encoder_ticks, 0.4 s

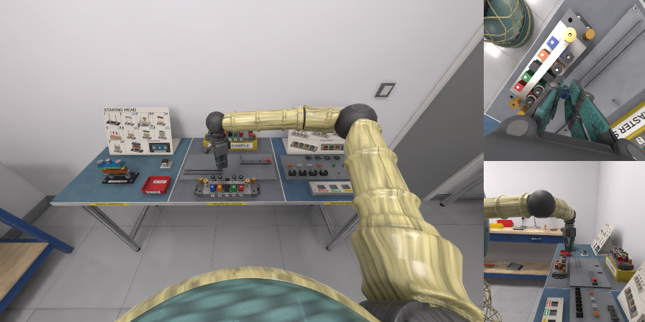R joints 97 30 80 102 -86 -82 -34, 728 -14 133, 1 0 -100, 96 26 1, 13. Torso joints 685. Head -10 42. Camera 133 -15 682, 73 -13 -67, -17 -99 0
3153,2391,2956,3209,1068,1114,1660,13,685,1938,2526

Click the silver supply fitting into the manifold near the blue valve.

3141,2290,2966,3221,1062,1117,1703,7,686,1938,2526
